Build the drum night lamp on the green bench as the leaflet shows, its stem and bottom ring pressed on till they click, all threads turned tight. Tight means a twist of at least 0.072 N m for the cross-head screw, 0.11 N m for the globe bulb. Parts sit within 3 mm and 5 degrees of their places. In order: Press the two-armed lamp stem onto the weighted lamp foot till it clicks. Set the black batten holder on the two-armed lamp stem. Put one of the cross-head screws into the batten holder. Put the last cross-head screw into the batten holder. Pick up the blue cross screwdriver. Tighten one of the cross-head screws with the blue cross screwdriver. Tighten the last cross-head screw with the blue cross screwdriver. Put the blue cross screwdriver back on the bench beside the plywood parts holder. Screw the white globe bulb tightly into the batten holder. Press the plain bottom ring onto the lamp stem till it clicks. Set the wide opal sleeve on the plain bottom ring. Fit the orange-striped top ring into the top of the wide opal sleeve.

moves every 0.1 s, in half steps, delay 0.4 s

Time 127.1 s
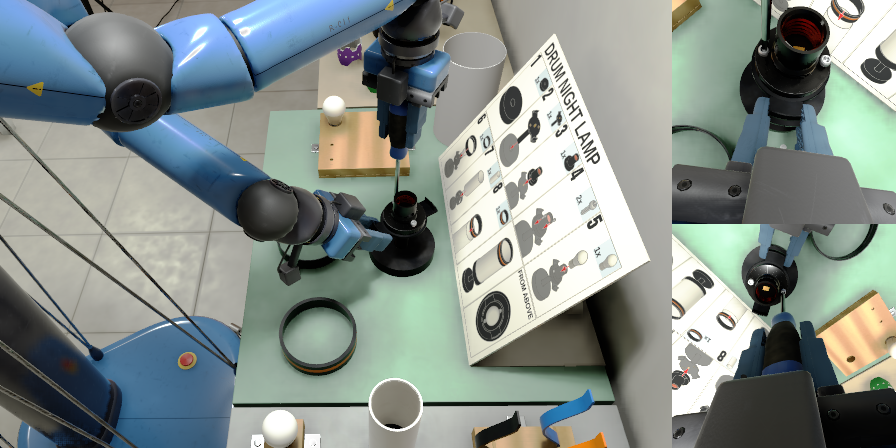C552 R515632389497600499414498551030e450571346 L508672378561571536550500414028e410604399

R500498500500392500500
R500498500500390500500
R500500500500388500500
R500500500500388500500
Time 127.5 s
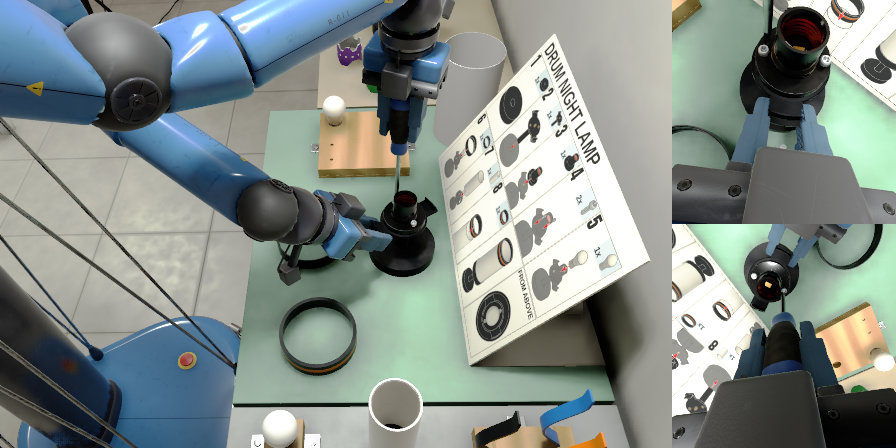C552 R515630389498600498404499528030e450571346 L508672378561571536550500414028e410604399

R500498500500388500500
R500498500500388500500
R500498500500390500500
R500498500500388500500
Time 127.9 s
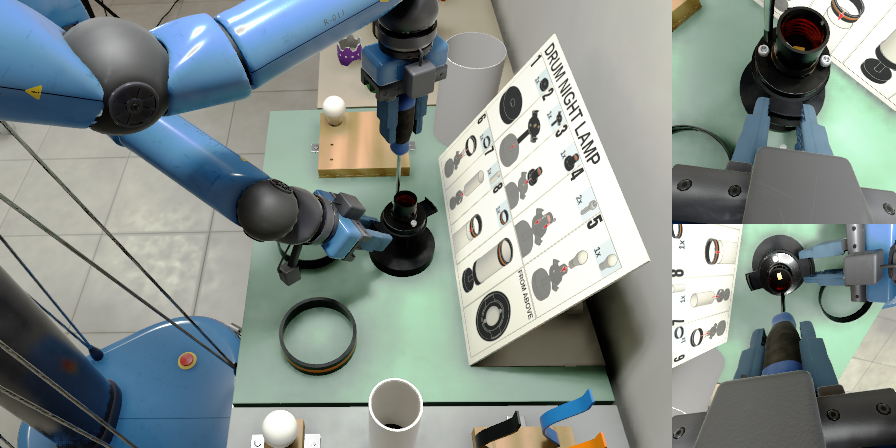C552 R515630389501600497416499447030e449572346 L508672378561571536550500414028e410604399

R500498500499388502500
R502498501500390500500
R501498503500390500500
R499500502500388500500
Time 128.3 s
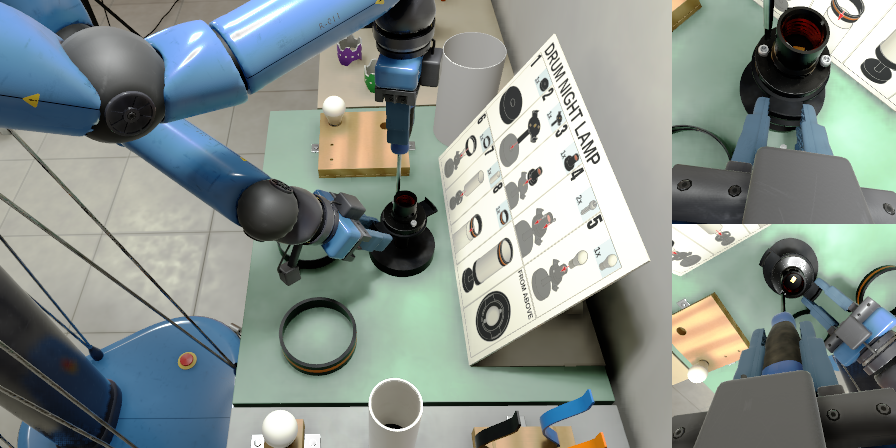C552 R516629389503600499485499401030e448574345 L508672378561571536550500414028e410604399

R500498500500388500500
R498498499500388500500
R498498499500388500500
R500500500500390500500
